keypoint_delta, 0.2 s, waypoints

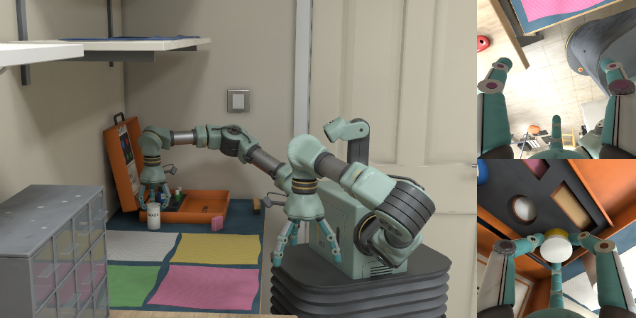R -293 597 1995, 0 100 0, 22 0 -98, 42, tips 0 -30 146, 25 14 146, -25 14 146. L 152 509 1326, 0 100 0, -17 0 99, 142, tips 0 82 147, 71 -41 147, -71 -41 147. Base. Camera 643, 0 21 98, 100 0 0

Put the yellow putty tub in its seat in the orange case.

R500500500503500486497500515t500511496i487493496m513492495 L500500500 B500500500
